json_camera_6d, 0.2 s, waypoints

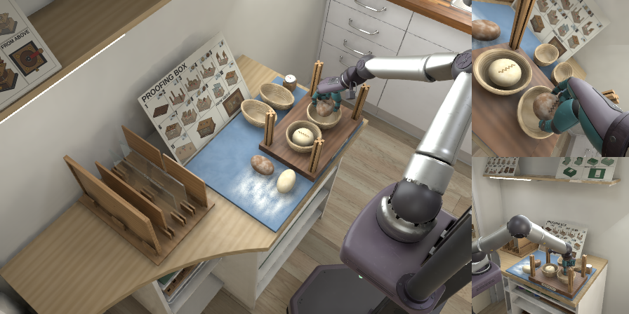R 320 -182 1547, 6 59 81, -92 -27 27, 38, tips 14 10 125, 15 81 125, 6 45 62, -10 43 56, -22 41 51. Base. Camera 1283, -1 -57 -82
{"arm": {"position": [0.320, -0.182, 1.547], "rotation": [-0.379, 0.762, -0.525, -0.923, -0.274, 0.269], "gripper": 0.038, "thumb": [0.014, 0.010, 0.125], "index": [0.015, 0.081, 0.125], "middle": [0.006, 0.045, 0.062], "ring": [-0.010, 0.043, 0.056], "little": [-0.022, 0.041, 0.051]}, "base": [0.000, 0.000, 0.000]}

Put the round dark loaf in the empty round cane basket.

{"arm": {"position": [0.320, -0.179, 1.549], "rotation": [-0.375, 0.768, -0.520, -0.925, -0.273, 0.265], "gripper": 0.023, "thumb": [0.014, 0.021, 0.124], "index": [0.015, 0.071, 0.125], "middle": [0.006, 0.045, 0.062], "ring": [-0.011, 0.044, 0.055], "little": [-0.021, 0.041, 0.051]}, "base": [0.000, 0.000, 0.000]}
